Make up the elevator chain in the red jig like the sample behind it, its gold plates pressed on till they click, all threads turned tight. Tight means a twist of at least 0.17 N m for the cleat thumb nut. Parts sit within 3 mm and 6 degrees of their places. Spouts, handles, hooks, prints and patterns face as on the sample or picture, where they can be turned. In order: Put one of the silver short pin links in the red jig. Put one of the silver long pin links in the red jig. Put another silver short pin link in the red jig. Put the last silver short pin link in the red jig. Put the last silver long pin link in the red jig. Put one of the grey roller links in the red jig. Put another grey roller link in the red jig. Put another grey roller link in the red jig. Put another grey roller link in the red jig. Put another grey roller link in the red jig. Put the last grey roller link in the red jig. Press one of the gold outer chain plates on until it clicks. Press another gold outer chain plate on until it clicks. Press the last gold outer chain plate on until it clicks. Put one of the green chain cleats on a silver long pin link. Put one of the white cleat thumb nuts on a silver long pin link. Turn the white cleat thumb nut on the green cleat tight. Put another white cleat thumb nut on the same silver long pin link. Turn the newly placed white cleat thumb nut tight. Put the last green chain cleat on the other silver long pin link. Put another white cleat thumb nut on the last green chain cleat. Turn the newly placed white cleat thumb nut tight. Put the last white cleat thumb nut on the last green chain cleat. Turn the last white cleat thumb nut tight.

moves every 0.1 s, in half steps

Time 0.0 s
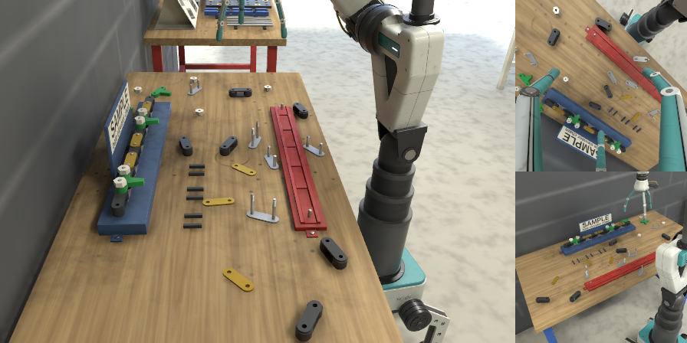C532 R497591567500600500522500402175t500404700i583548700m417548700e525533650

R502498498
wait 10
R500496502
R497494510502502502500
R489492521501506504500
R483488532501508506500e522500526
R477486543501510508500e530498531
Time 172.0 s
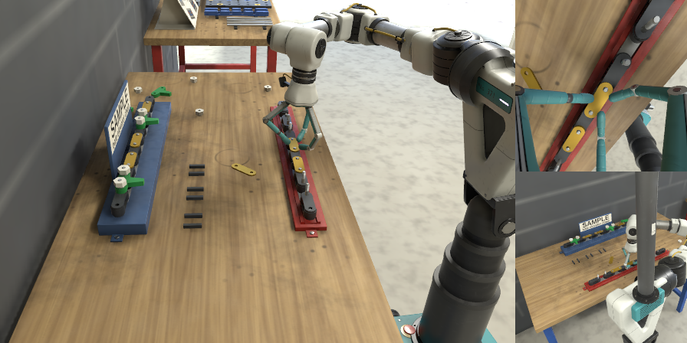C532 R530661532496600499600504507031t500479666i519511667m480511667e577596609

Rt500492501i507504500m494504500
Rt500492501
Rt500494501
hold
Rm499500500
R498488496500498500500
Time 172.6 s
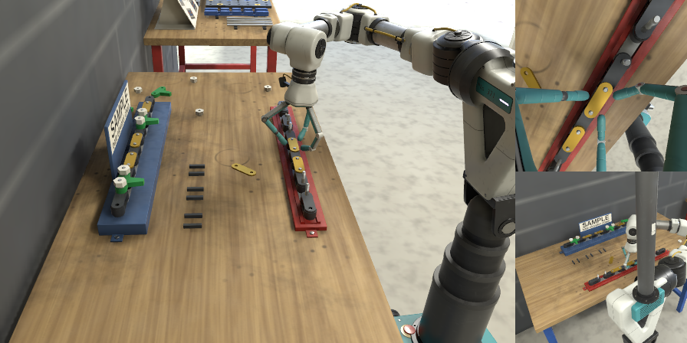C532 R530661532496600499600504507046t500471667i525514667m475515667e577596609

R489474493500494500500
R464470480500476500500
R433476465502454498500
R406490453502432496500
R387504445502418496500
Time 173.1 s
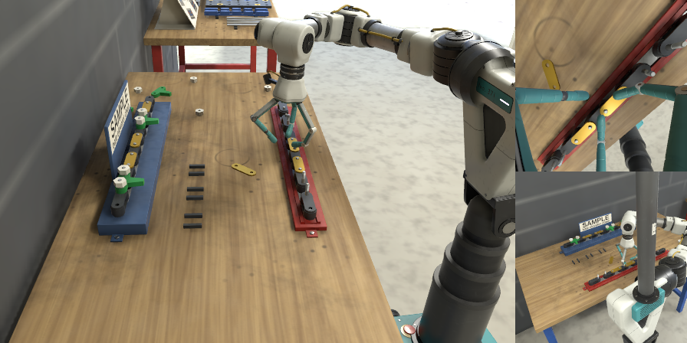C532 R520657528498600499596502528046t500470667i525514667m474515667e567597603

R385514443502412498500
R389522443502412498500
R408526453502428500500e436512438
R435530466502448500500e456508456
R464526480502470502500
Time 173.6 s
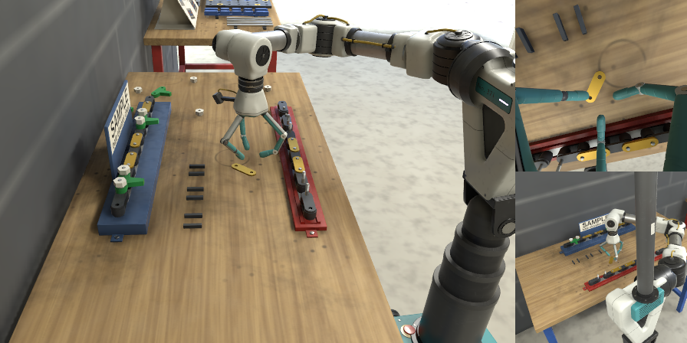C532 R500662518501600500568499573046t500470667i525514667m474515667e551600589

R485520491
R494512497
hold
hold
hold
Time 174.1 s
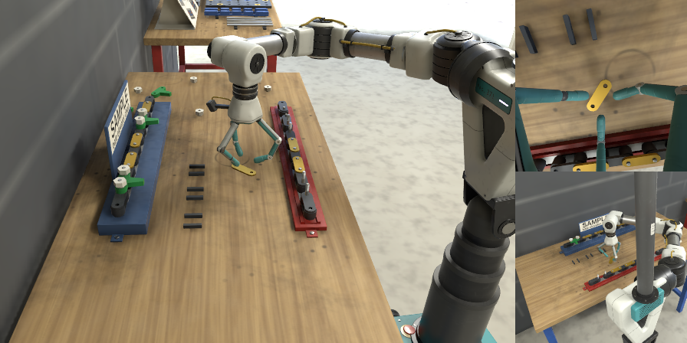C532 R496666517500600500561500579046t500470667i525514667m474515667e549601587

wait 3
R502506496
R502516496
R504524496
R502526496
R502522496
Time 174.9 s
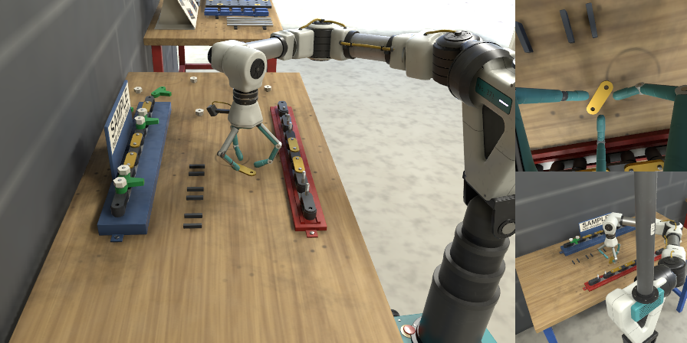C532 R497669516500600500561500579046t500470667i525514667m474515667e549602587

R502514498
R502508498
hold
hold
hold
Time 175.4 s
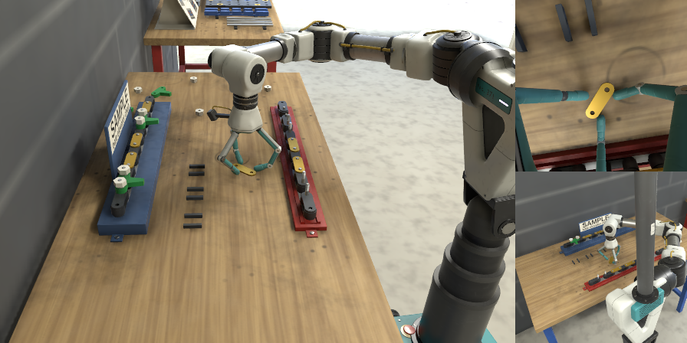C532 R497672516500600500561500579046t500470667i525514667m474515667e550603587

hold
Rt500504500i496498500m504498500
hold
Rt500504500i496498500m504498500
Rt500504500i496498500m504498500
Rt500504501i496498501m504498501
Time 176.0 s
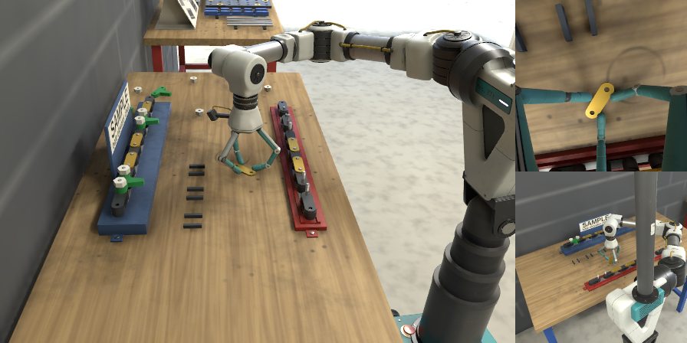C532 R497672516500600500561500579034t500477667i520512667m480512667e550603587

Rt500504501i496498501m504497501
Rt500505500i500500501m504497500
Rt500505500i501500500m500500499
R502498498t500502499i497498498m503498498
Rt500503498i493496497m506496497
R502492500m506496497
R502482498t500503498i494497498
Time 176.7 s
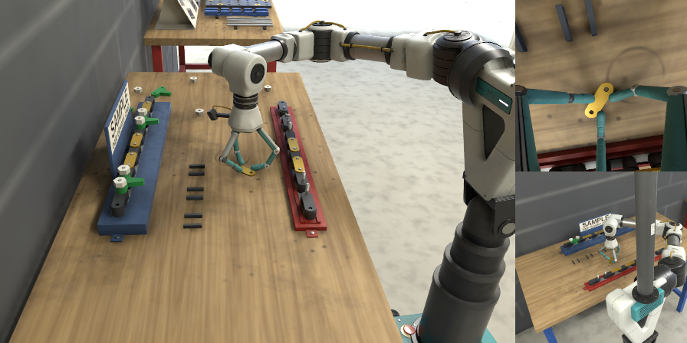C532 R497671516500600500561500579027t500482667i518510667m481510668e550603587

R507468509500504500500t500503498i494497497m507497497
R515454528500510500500t500504498i493497497
R529446557500520500500t500504497i492496496m508496496
R540446584500530500500m509496496
R550452603500538500500t500505498
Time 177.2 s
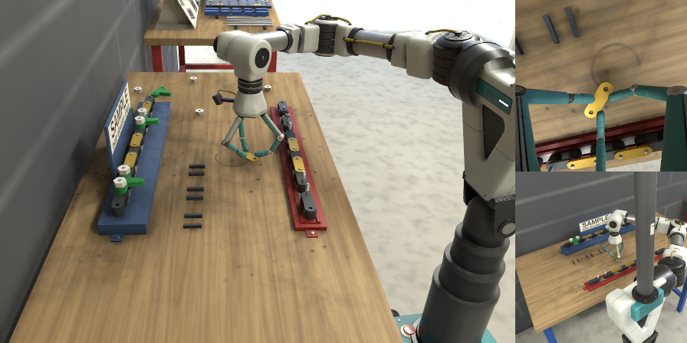C532 R500663524500600500569500573027t500481666i518510667m481510668e555600593

R555460616500544500500
R557464620500546500500
R559466622500546498500
R559466622500546498500
R559466622500546498500
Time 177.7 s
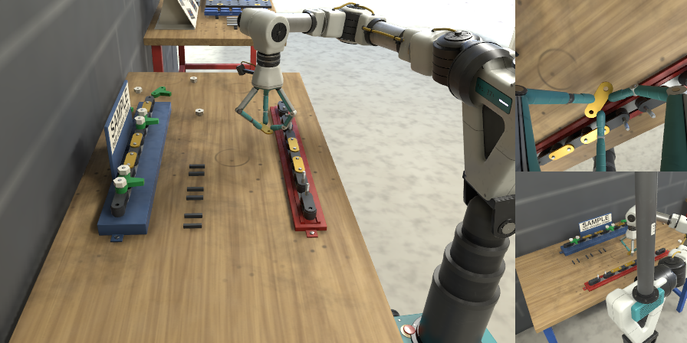C532 R511656549500600499588500547027t500481667i519510667m482510668e577595609

R559468622502546500500
R559470622502546500500
R557480618502544500500
R554494612500540498500
R544512591500532498500
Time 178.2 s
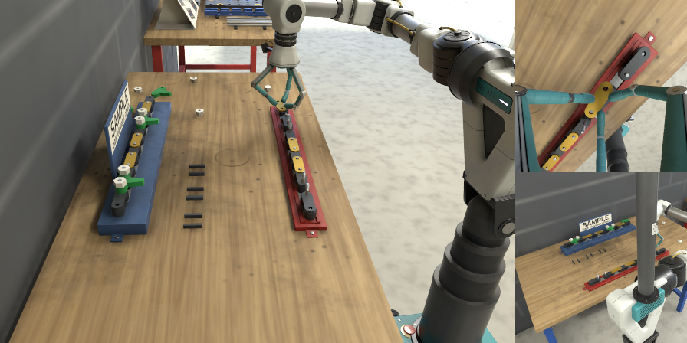C532 R522651573500600500598500519027t500481667i519510667m482510668e601590617

R529528559502522498500
R517532530502512500500
R507528511
R504516502
hold
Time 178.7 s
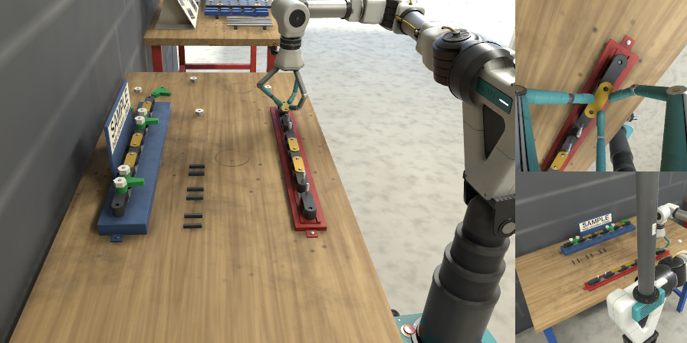C532 R527657583500600500600500506027t500481667i519510667m482510668e608588619

hold
hold
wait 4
R502498496
R502498496500500504500
R503498494
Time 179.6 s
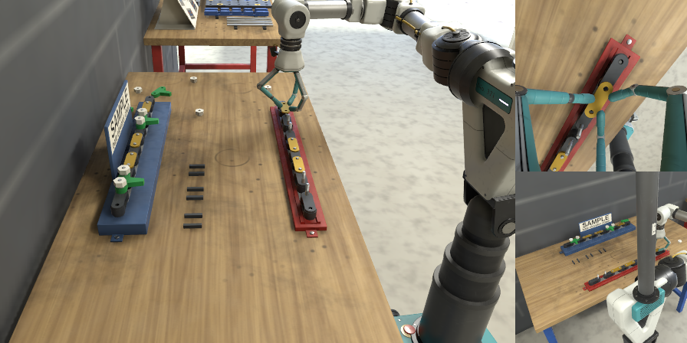C532 R527658583499600500600501506027t500481667i519510667m482510668e608588619

hold
R502498496500498502500
R502500498
R502502498
R502506498i491497495m508495496
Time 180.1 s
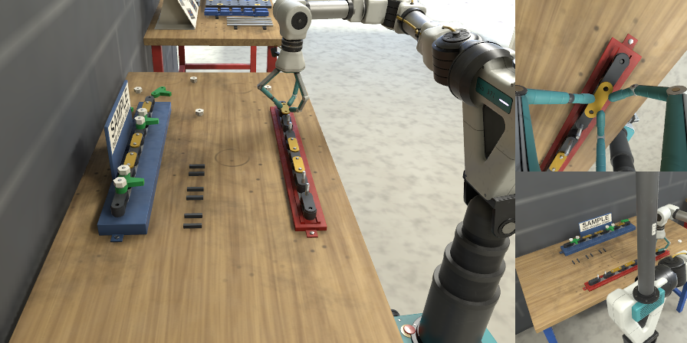C532 R527658583498600500600502507027t500481667i519510667m482510668e609588619

R502508498
R502510498
R502510498
R502510498
R502498498
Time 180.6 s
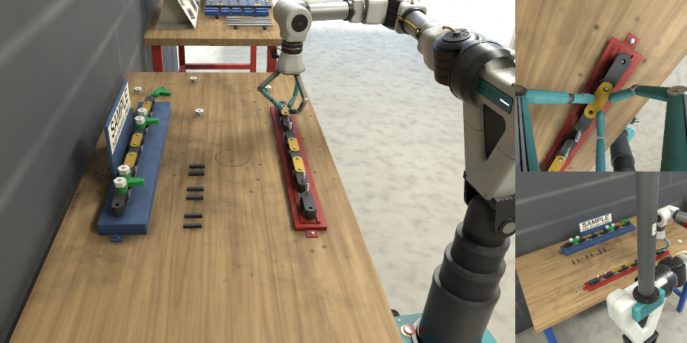C532 R526660583498600500600502507028t500481667i518510666m481510666e610588619

R502496498
hold
hold
hold
hold
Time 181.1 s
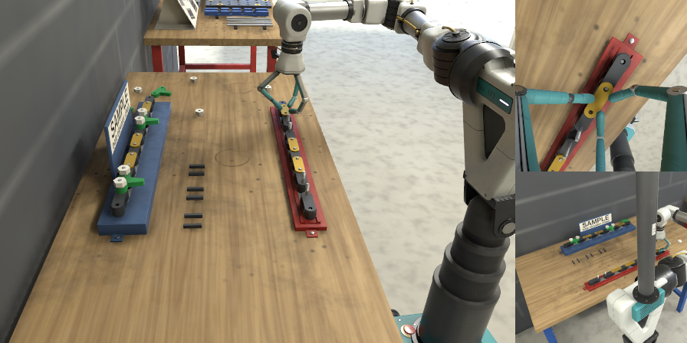C532 R527660583498600500600502507027t500481667i518510667m481509667e610588619

R502490498t500505497i492496497m509497498
R502484498
R502482498
R502484498
hold
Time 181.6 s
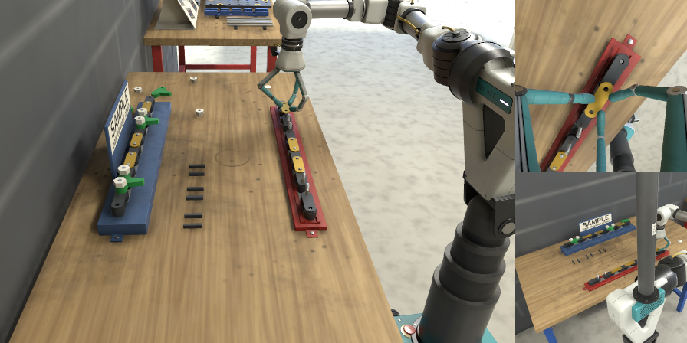C532 R527657583498600500600502507027t500482666i518510667m482510668e610587619

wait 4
Rm508495496
hold
hold
hold
R502498498498500496500
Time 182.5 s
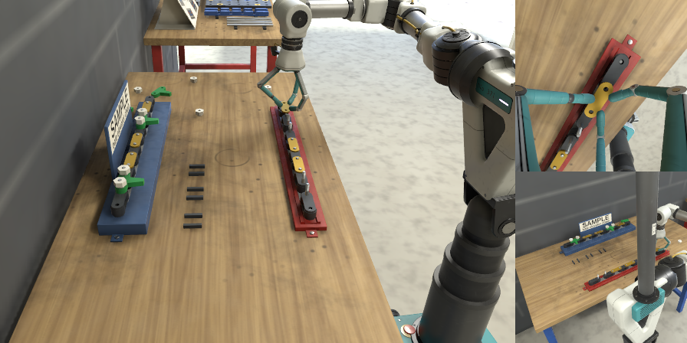C532 R527657583498600500600502507027t500481666i518510667m481510668e609587619

R502500498
R502502498
R502506498
R502508498
R502510498
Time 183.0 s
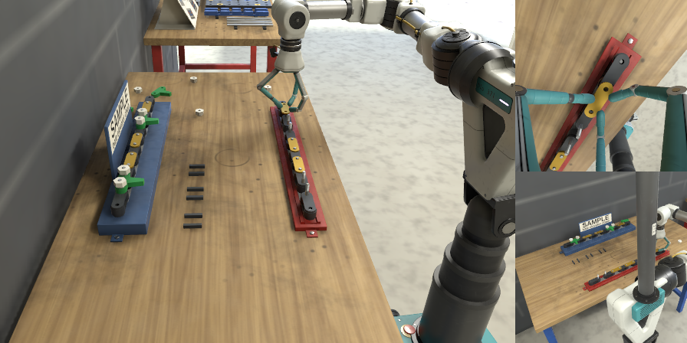C532 R527658583500600499600500507027t500481666i518510667m481510668e609588619

R502510498
R502510498
R502508498
R500508498
hold
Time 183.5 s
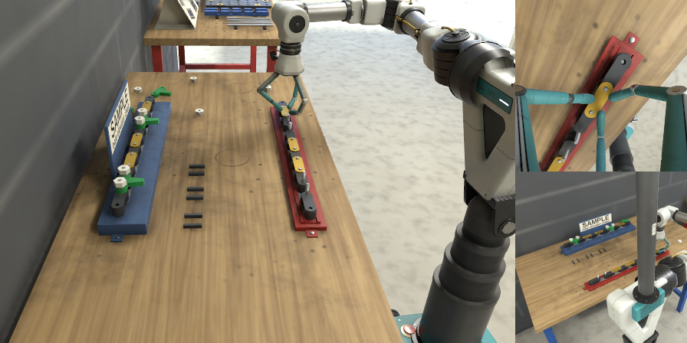C532 R527661583500600499600500507027t500481666i518510668m482510668e609588619

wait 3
R502498498
hold
hold
R502500498t500507497i489494495m511494494
R502504498i489494494m512494493
R502508498
R502512498
R502516498i488493494
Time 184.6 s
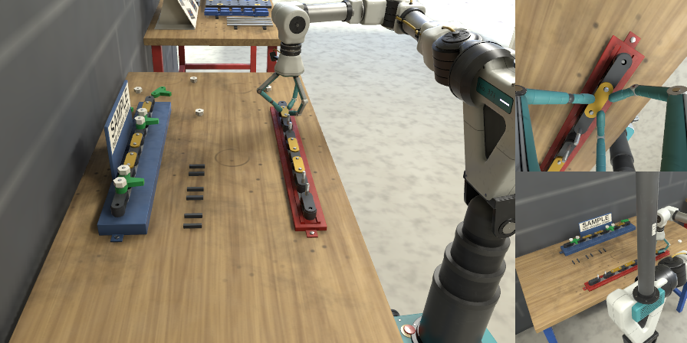C532 R527661583500600499600500507027t500482666i518510667m482510667e609588619

R502518498t500508496i487492494m514493493
R502520498t500510496i485491493m515491492
R502520498t500511495i483490492m517490491
Rt500513493i481490491m519489490
Rt500514493i481489491
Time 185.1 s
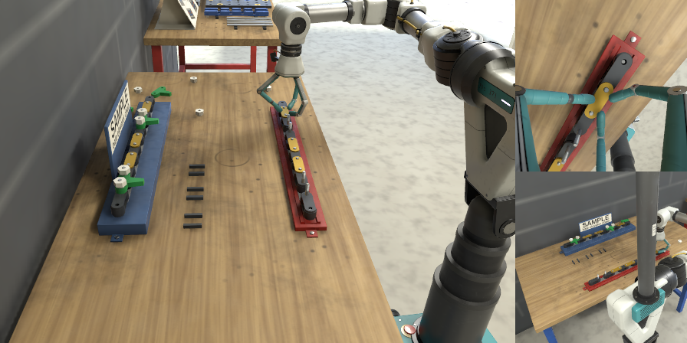C532 R527662583499600499600501507028t500482664i519510665m482510666e609588619

Rt500515493i480489490m520489489
Rt500516492i478488489m522488488
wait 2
R502514498t500513494i481489492m519489491
R502508498t500511495i483491493m517490492
R502502498t500510496i485492494m515492493
R502496498t500509497i486493495m514492494
R502494498t500508497i487493495m513493494
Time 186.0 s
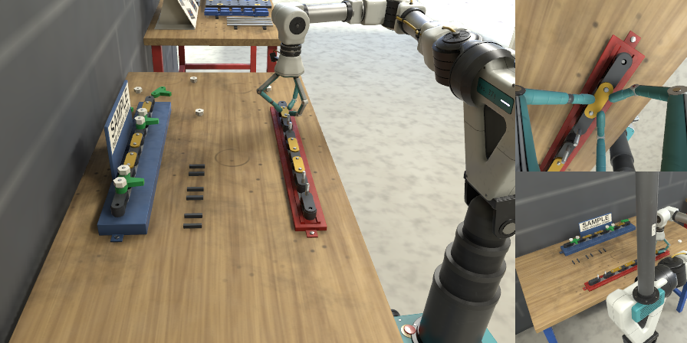C532 R527662583500600499600500507028t500482665i519510666m481510667e609588619

R502490498t500508497i488494495m512493494
Rm512494494
Rt500507497i489494495
hold
Rm511494494
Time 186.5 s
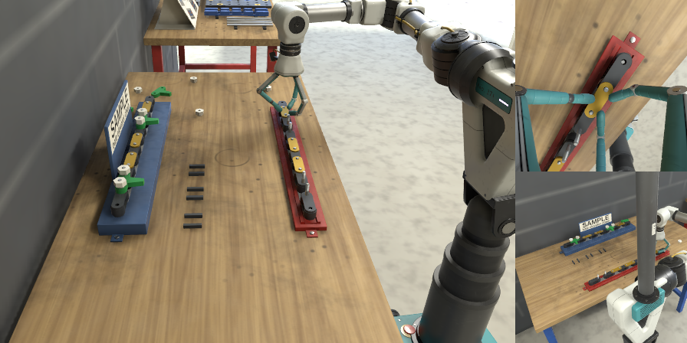C532 R527661583500600499600500507027t500481666i518510667m482510667e609588619

hold
hold
R502496498
hold
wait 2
Rt500506497i490495496m510495496
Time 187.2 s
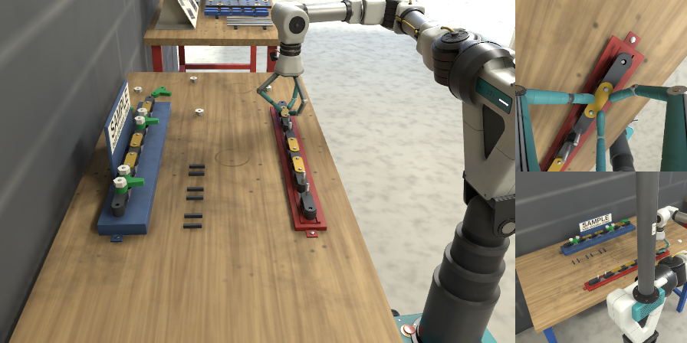C532 R527661583500600499600500507027t500481666i518510667m482510667e609588619

Rt500503498i496498498m505498498
Rt500499500i500500501m499500500
Ri501500500
Rt500498501i502501500m498501500
Rt500497500i503501499m498502500
